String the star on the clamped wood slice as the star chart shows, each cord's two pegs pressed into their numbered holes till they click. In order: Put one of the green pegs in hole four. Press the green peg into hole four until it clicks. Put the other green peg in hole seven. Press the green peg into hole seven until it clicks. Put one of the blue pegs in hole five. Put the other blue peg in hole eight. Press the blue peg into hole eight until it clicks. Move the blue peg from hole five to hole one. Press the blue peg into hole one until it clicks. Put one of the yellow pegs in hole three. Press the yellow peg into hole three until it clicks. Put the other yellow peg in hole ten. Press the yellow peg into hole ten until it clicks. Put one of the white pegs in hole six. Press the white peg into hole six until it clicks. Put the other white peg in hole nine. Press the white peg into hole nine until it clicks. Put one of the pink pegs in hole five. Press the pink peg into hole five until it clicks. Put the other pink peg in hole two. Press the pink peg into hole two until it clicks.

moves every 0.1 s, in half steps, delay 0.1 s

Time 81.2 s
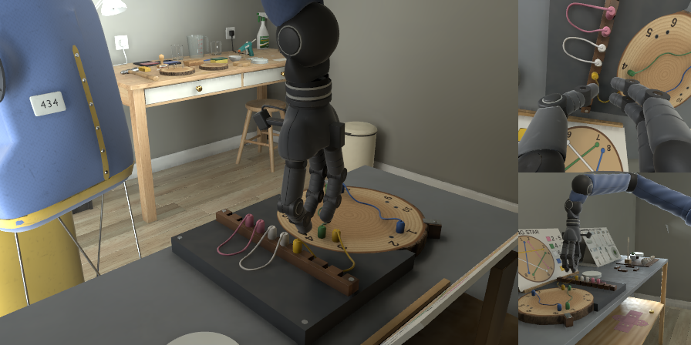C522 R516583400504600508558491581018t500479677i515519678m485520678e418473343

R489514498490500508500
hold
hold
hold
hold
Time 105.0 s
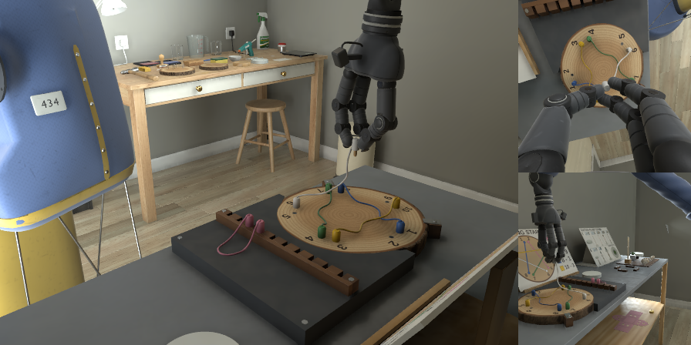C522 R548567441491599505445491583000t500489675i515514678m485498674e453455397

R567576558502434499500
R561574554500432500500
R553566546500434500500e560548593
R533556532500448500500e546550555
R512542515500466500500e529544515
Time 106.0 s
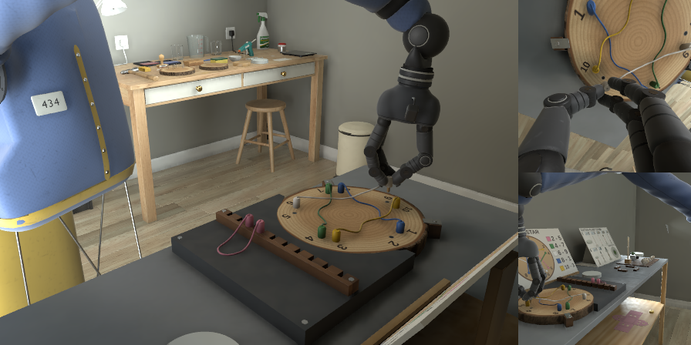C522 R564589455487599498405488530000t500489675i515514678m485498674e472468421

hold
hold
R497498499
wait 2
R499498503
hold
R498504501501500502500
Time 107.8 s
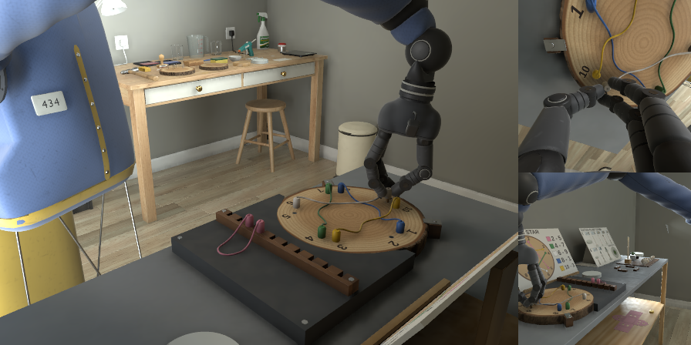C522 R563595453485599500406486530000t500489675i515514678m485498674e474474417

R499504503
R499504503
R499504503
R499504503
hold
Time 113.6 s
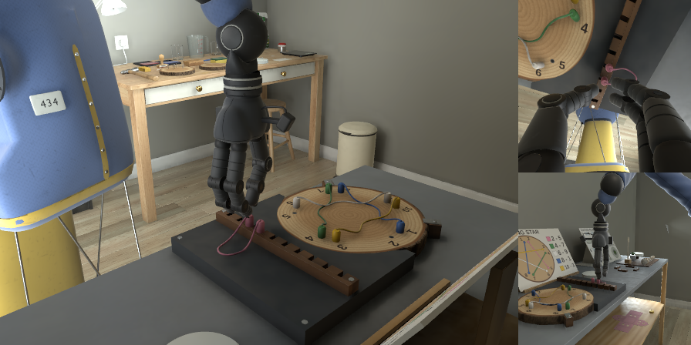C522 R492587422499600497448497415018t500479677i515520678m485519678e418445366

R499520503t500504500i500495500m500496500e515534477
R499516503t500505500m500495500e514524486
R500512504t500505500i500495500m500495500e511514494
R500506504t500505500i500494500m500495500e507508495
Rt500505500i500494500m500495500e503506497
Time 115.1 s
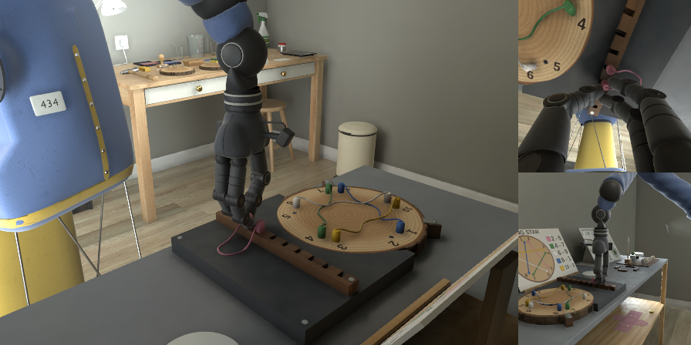C522 R492592422500600497448497415000t500489675i515515678m485499675e421450363

hold
hold
R499490503
R499480503
R499468503
R502460506498498501500
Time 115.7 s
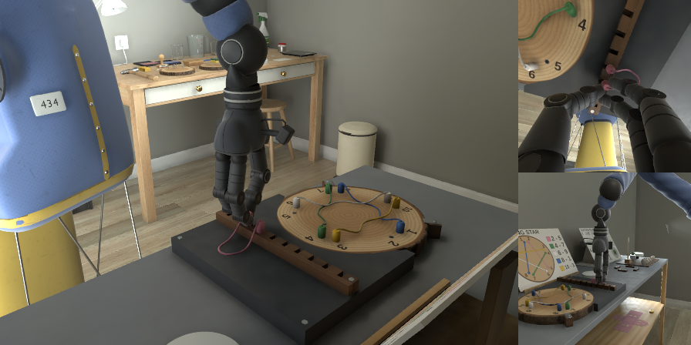C522 R492590422500600497448497415000t500489675i515515678m485499674e420449363

R513446517498486501500
R529438532496470500500
R545448547494454500500e524464564
R559464561494442500500e541468576
R565492565494438500500e554484576
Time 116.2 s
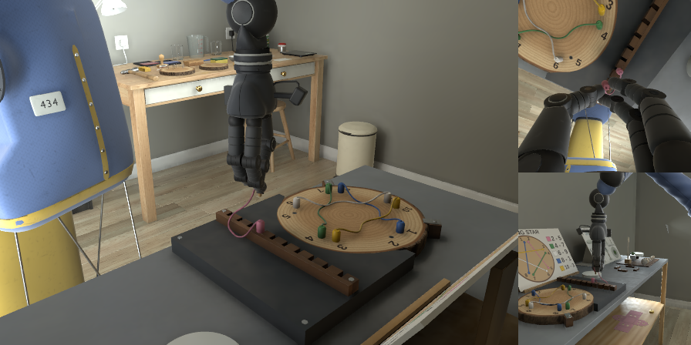C522 R500576430501600493473494404000t500489675i515515678m485499674e423439377

R562516562493436498500e560498569
R541544542494436496500e550512541
R520558520496440495500e535518515
R504552505498452494500
R498536501499466496500
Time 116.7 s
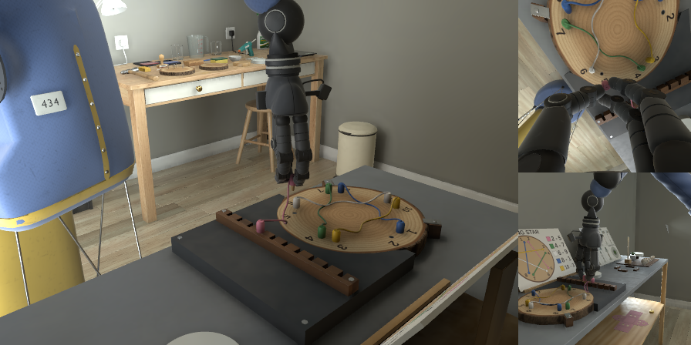C522 R512585441507599490530489405000t500489675i515515678m485499674e435441389

R498518501499484496500
R499506503499496498500
hold
hold
R501508502499500498500
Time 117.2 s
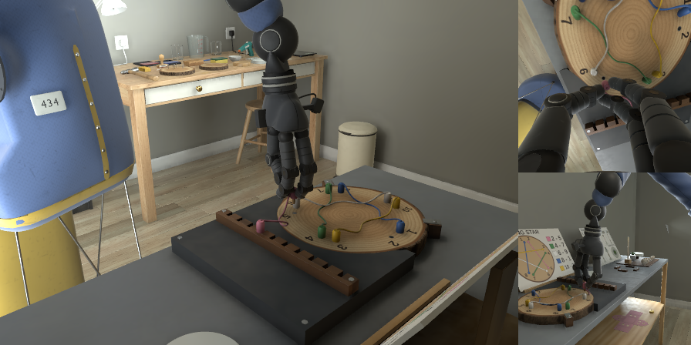C522 R512589441510599490540487409000t500489675i515515678m485499674e436441388

R501518504
R501520504497500499500
R501516504
R500510504
R499506503
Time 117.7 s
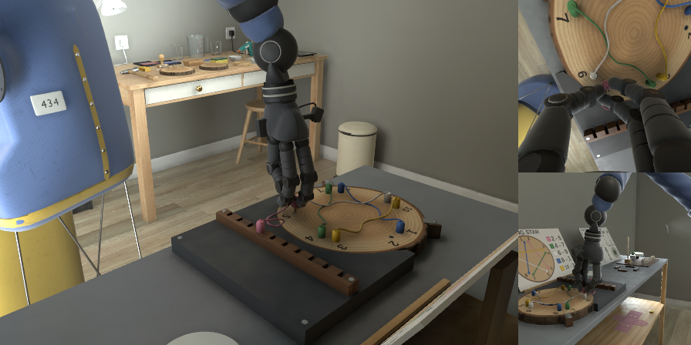C522 R513594441510599489540486410000t500489675i515515678m485499674e439444389

R498504501
hold
hold
hold
R499500503
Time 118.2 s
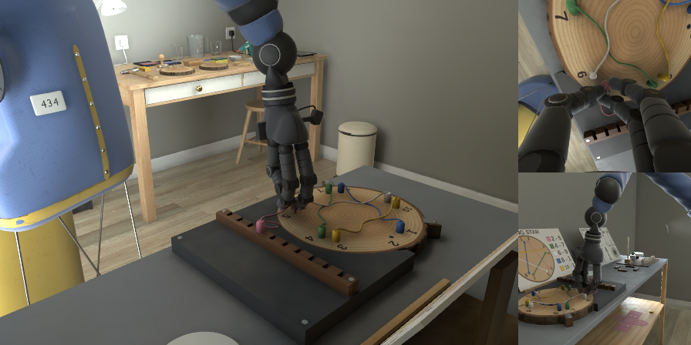C522 R513594441511599489540486410000t500489675i515515678m485499674e439444389

R499504503
R501506502
R501506502
hold
hold
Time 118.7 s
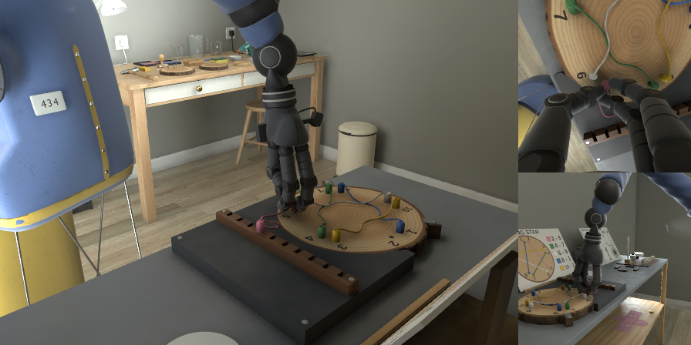C522 R513595441511599489540486410000t500489675i515515678m485499674e440445389

hold
Rt500518491i500480492m500492496
R501498502t500507496i500490496m500503500
Rt500494501i500501499m500516503
Rt500490502i500504500m500520503
R498496501t500489502i500504500m500517503
R499494503t500491502i500504500
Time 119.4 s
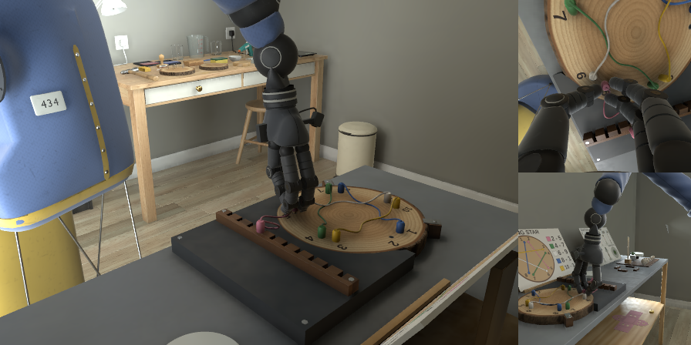C522 R513595441511599489540486410010t500483676i515517678m485514677e440445389

R500484504492502501500t500497501i500502500
R496476508485502501500t500501500
R490474519483500500500e506472562
R483478523485500501500e505474558
R484488519
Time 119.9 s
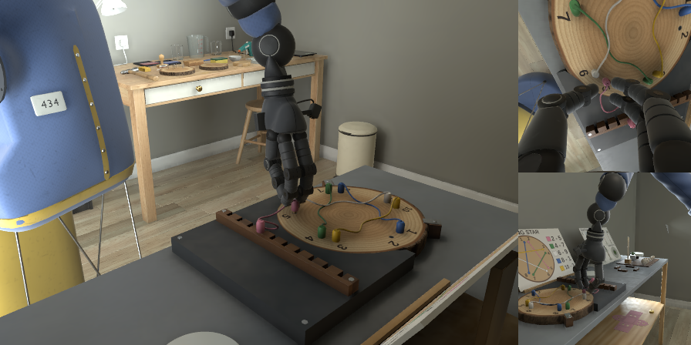C522 R511590443510597479540477411018t500479677i515520678m485519678e441439400

R490498512
R494506507
R498506505
R500504504
R499504503
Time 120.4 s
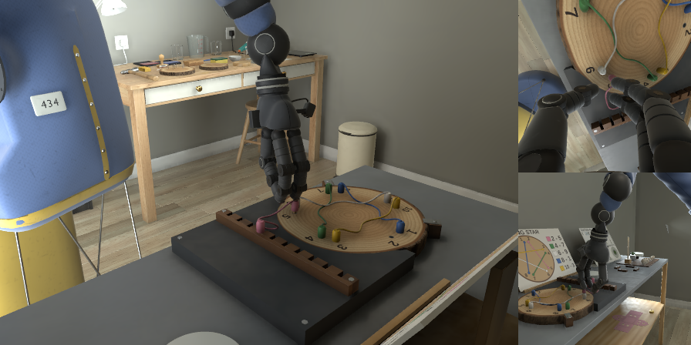C522 R510591445510597478540476411018t500479677i515520678m485519678e441439402

R498506501
R500510500
R501512502500500500500i500500501
R499512503
R499514503
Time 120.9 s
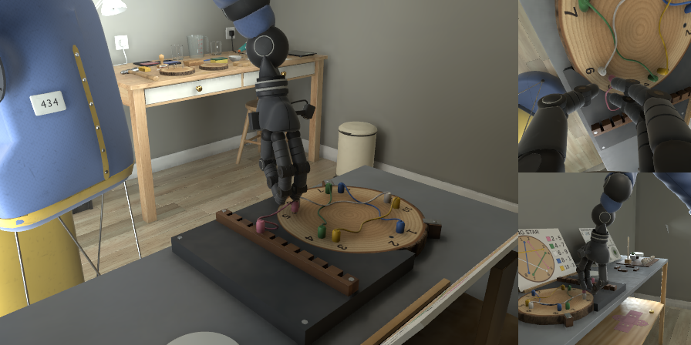C522 R510592445511597478539475411018t500479677i515520677m485519678e442440402

R501516502i500500502
hold
Ri500500502
hold
R499508503
R499506503i500500502
R499492503
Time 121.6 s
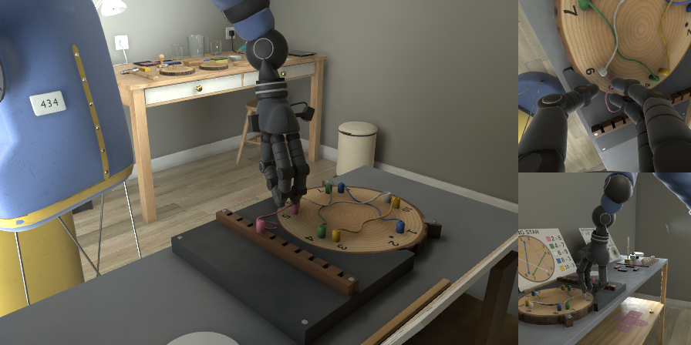C522 R510593445511597477539475411018t500479677i515520678m485519678e443440402

R500476500501502502500
R497456491505512502500
R487442477508526504500i500500499e461482465
R476452451510540503500e455490442
R469474433511548502500i500500499e454508417
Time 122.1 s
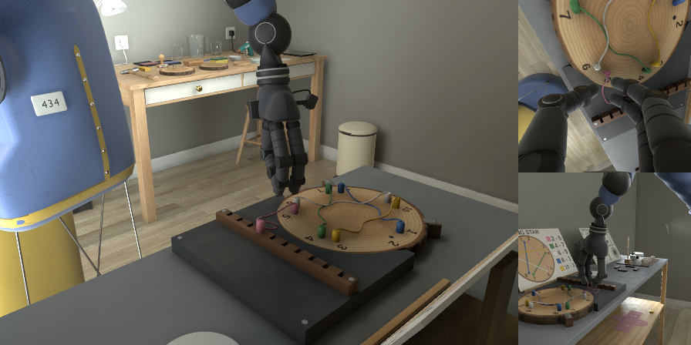C522 R508584441506598480527479406018t500479677i515520679m485519678e434436394

R466490421513554501500e450522401
R466496421515556499500e448526400
R469500433515554499500
R474504448512552498500
R484512468507540497500
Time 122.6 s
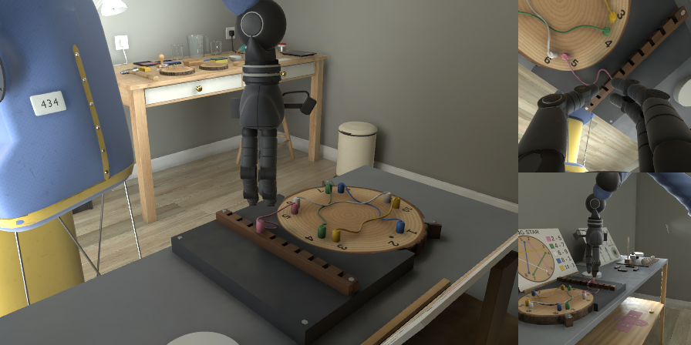C522 R499582420500600493476493403018t500479677i515520678m485519678e419443368

R492514484506528498500
R499508496502514499500
hold
R499498503
R499498503500500500500
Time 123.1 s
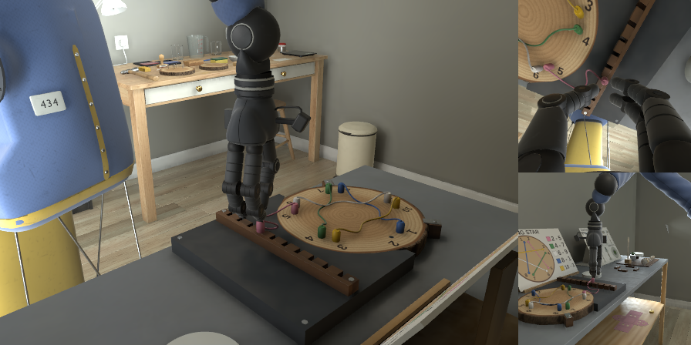C522 R497585417500600496459497409018t500479677i515520678m485519678e418446364

R499500503
R499508503
R497516503
R497522503e509512497
R499520503t500504500i500495500m500496500
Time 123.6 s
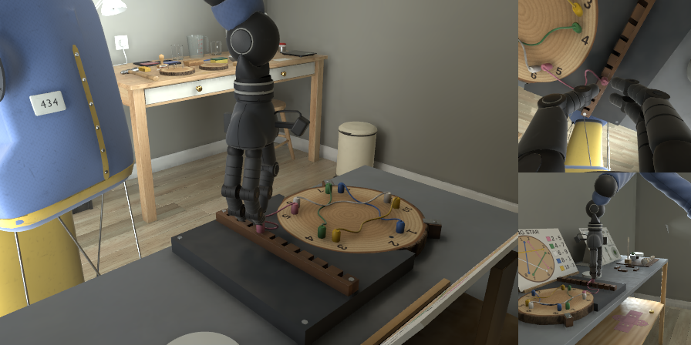C522 R497587417500600496459497409018t500479677i515520678m485519678e419448363

R499516503t500505500i500494500m500495500e510520488
R499512503t500505500m500495500e509526479
R499508503t500505500i500494500m500495500e507520485
Rt500505500i500497500m500495500
Rt500499500i500499499m500495500
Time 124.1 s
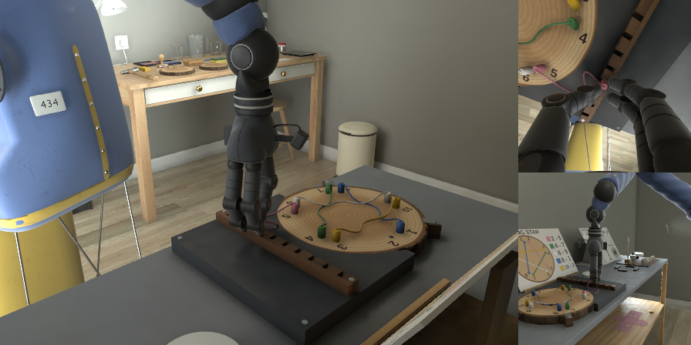C522 R497592417500600497459497409007t500484677i515514679m485514678e421452361

Rt500499500m500495500
Rt500503499i500496499m500499500
Rt500513495i500490497m500494497
Rt500522490i500483494m500488494
Rt500526486i500477489m500483491
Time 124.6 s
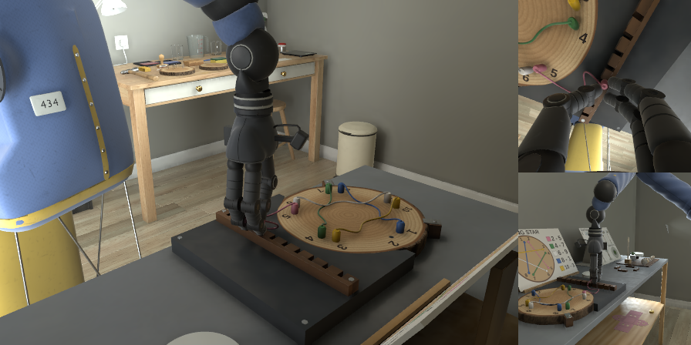C522 R497592417500600497459497409003t500486677i515514679m485508678e421452361

Rt500523488i500476489
Ri500474488
Rt500521489m500492496
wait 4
R499496503
hold
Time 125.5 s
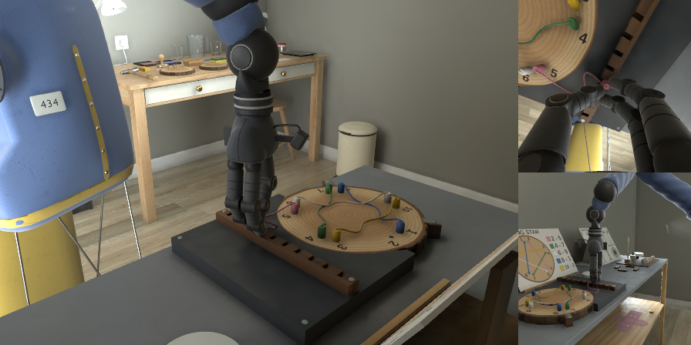C522 R497592417500600496459497409000t500490675i515515679m485500674e421452361

hold
hold
R500490504
R500480504
R499464503
R501448502500498500500t500522488i500476489
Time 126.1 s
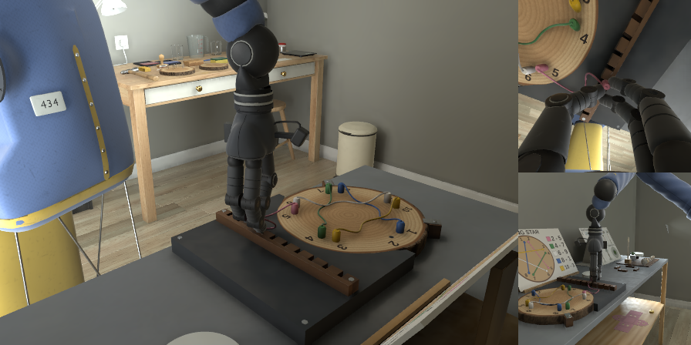C522 R497590417500600496459497409000t500490675i515515679m485500674e420451361

R510424503500492500500
R523404504498486501500e476454532
R543402505496480501500e490450548
R565414508496476500500e513460557
R590452507496474500500e544482561
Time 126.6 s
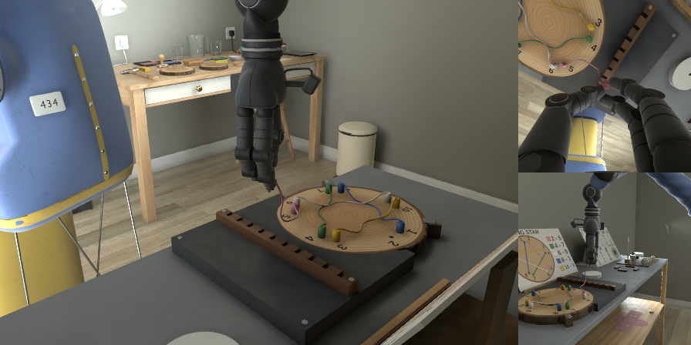C522 R504566417501600495471496404000t500490675i515515679m485500674e415438371

R609488506494472500500
R614522507493472498500
R607542507495474498500
R598562506496474495500
R588574506496472495500
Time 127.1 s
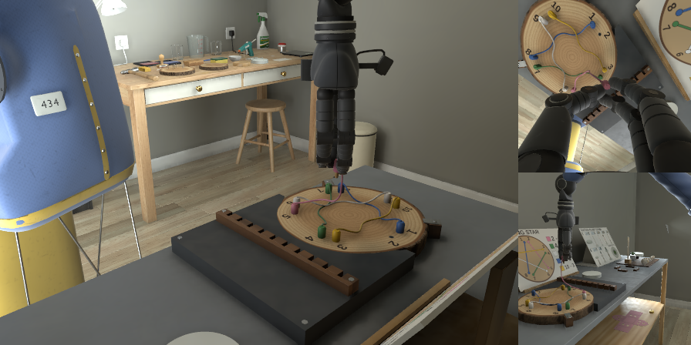C522 R533569418502600492496492400000t500490675i515515679m485500674e437444387

R581574506494472496500e578570514
R574566504494474496500e569568508
R548556503496478495500
R520542503498484494500
R503524501
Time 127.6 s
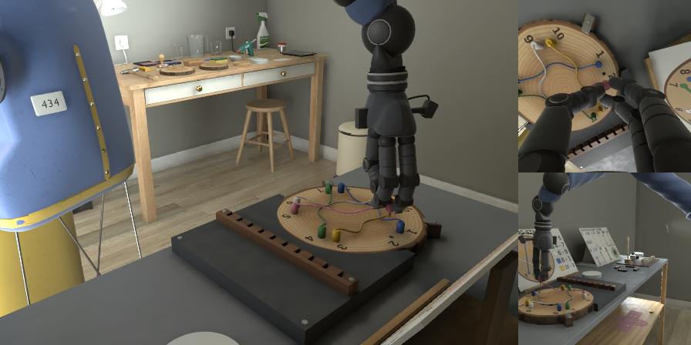C522 R552587419506599490519489403000t500490675i515516679m485500674e451456390

hold
hold
hold
R501508504497500499500
R501518504
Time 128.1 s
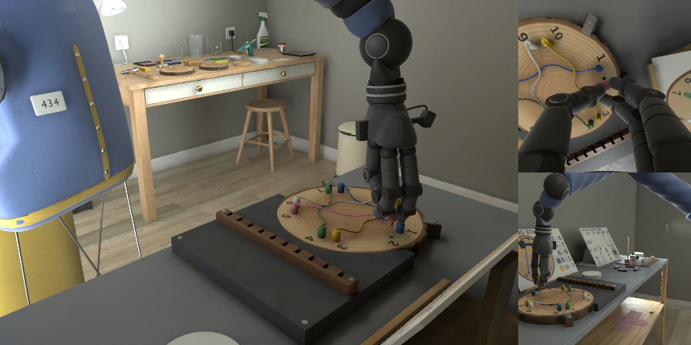C522 R552589419508599490521488403000t500490675i515516679m485500674e451457389

R501520502497500499500e516524496
R501516502e514528486
R499512503e513530482
R498508501e510526486
R499504503e507518491
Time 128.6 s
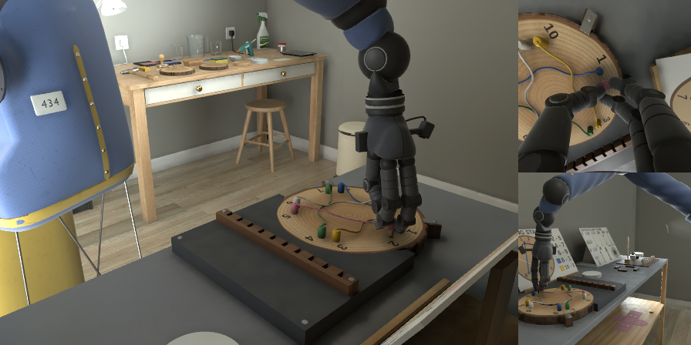C522 R552594419509599488521486403000t500490675i515516679m485500674e454462387

hold
hold
hold
R499502503
R498504501
R498506501
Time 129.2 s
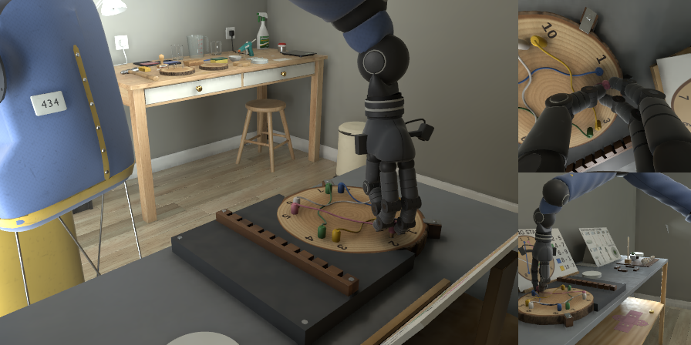C522 R552595419509599488521486403000t500491675i515516679m485501674e454463386

hold
R501504502
hold
hold
hold
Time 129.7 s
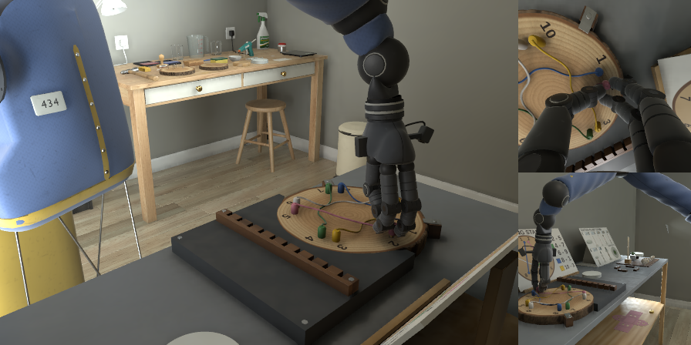C522 R552596419509599488521486403000t500491674i515516679m485501674e454464386

R498500501t500518491i500478490m500494497
R500498500t500507496i500488494m500504500
Rt500493501i500499498m500515504
Rt500488502i500503499m500518504
R498496501t500487503i500504499
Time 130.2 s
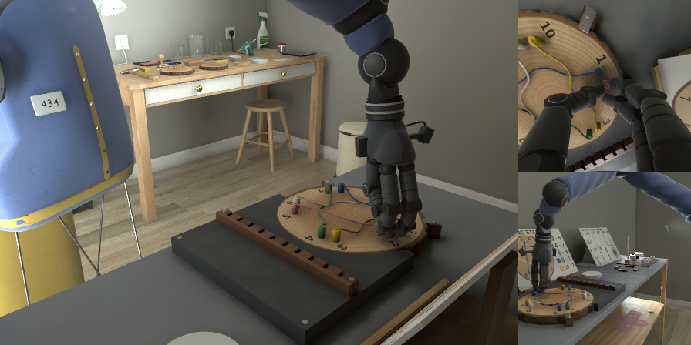C522 R552596418509599488521486403006t500485675i515517678m485512677e454464386

R499492503498500501500t500490502
R500484504493500503500i500502500
R499476509484502504500t500499500
R494474519484502504500t500502499
R489478528486500503500
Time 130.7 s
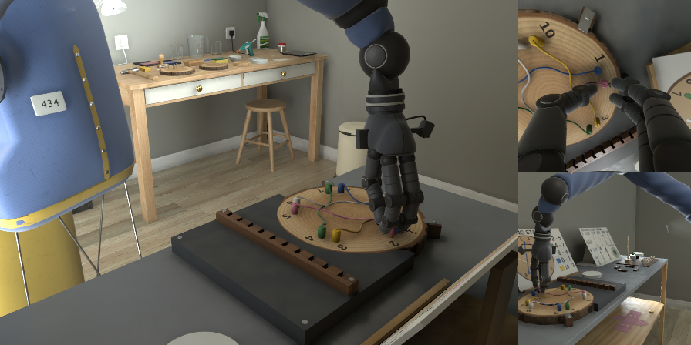C522 R552592420506598480521479404020t500477677i515520678m485519678e456460394

R489488523t500502500
R491498516496500501500
R495504508
R498506505
R499506503
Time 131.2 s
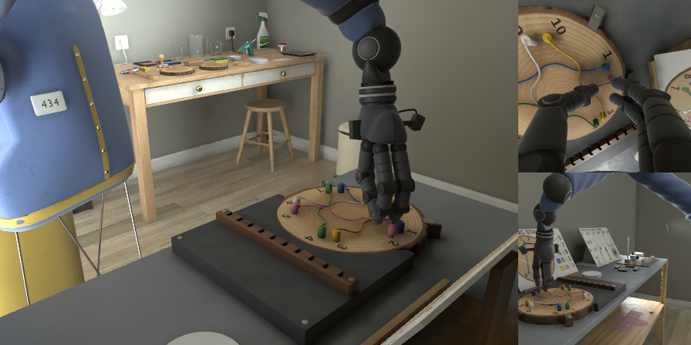C522 R550591423505597476521476405018t500479677i515520678m485520678e457458398

R499504503
R499506503
R499510503
R499512503i500500501
R501514502
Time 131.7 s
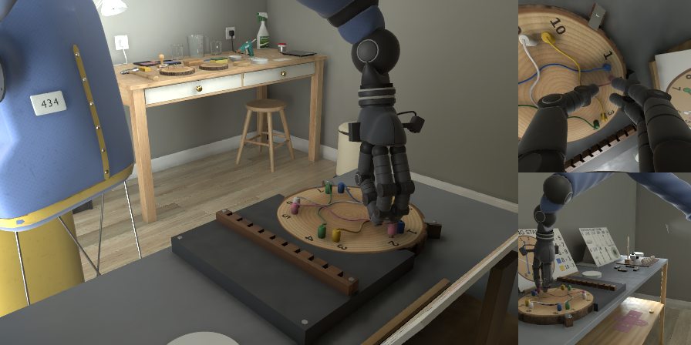C522 R550592423506597476521475405018t500479677i515520677m485520678e458459398

R501514502
R499516503
hold
Ri500499502
Ri500498502
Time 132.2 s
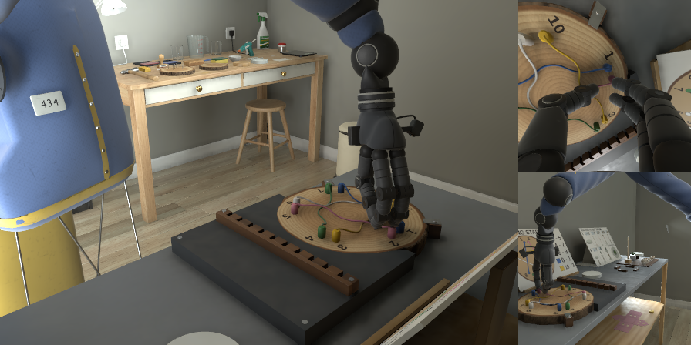C522 R550593423506597475521475406019t500479677i515521678m485520678e458460398

hold
hold
R501482502t500492500i500507501m500509500
R499452503503500501500t500485500i500516501m500515500
R493416509507500502500i500516499
R486392520510500503500i500509499
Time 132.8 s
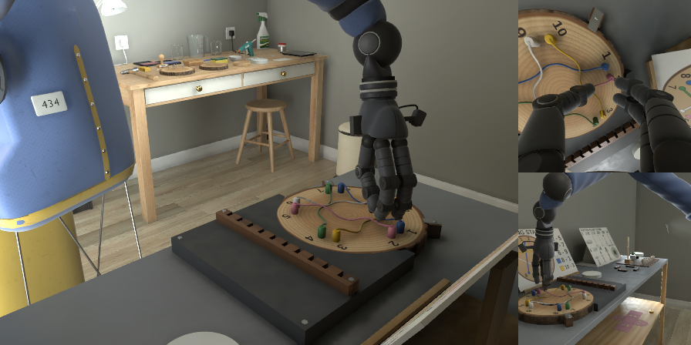C522 R550584423505597478521477405043t500467677i515532679m485531678e454455398

R478384534514500503500
R472388547519500506500
R471396549522500507500
R472408547522500507500e466472489
R478432538517500504500
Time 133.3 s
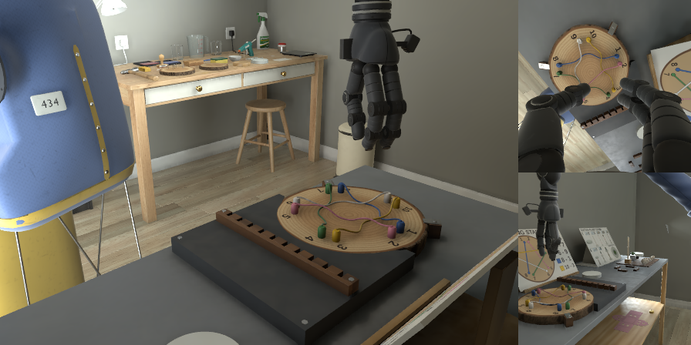C522 R543556434502600494522494403048t500464677i515535679m485534678e442443395

R483452530512500504500
R491476516
hold
hold
hold
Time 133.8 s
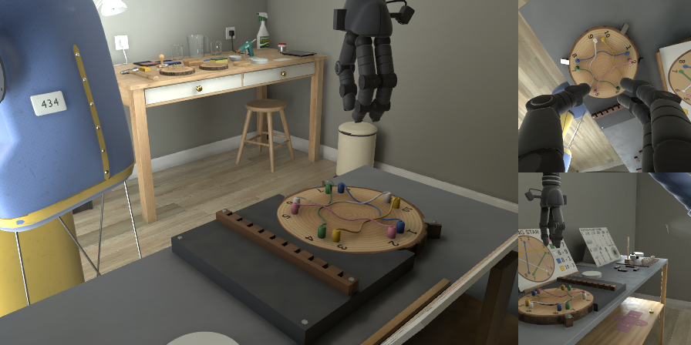C522 R541549438500600499522499402048t500464677i515535679m485534678e440441394

hold
hold
hold
hold
hold
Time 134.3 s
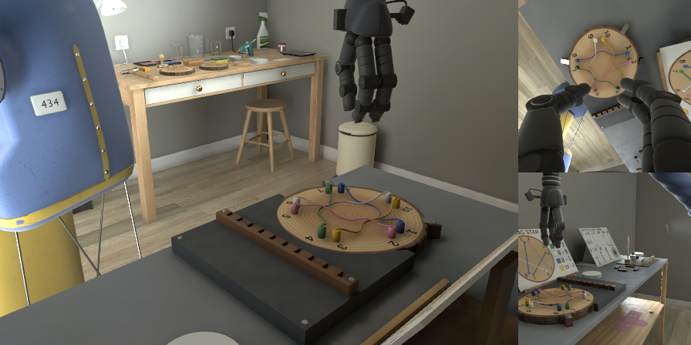C522 R541549438500600499522499402048t500464677i515535679m485534678e440441394

hold
hold
hold
hold
hold
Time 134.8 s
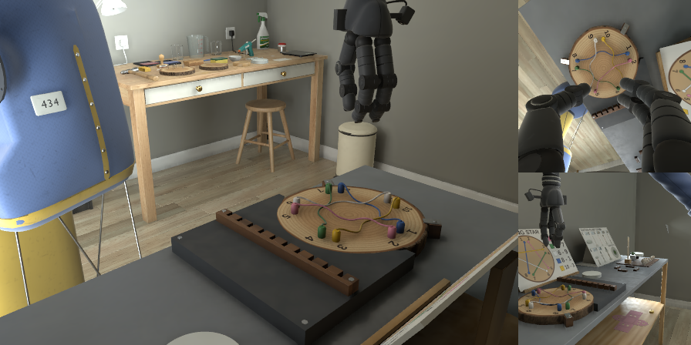C522 R541549438500600499522499402048t500464677i515535679m485534678e440441394

done
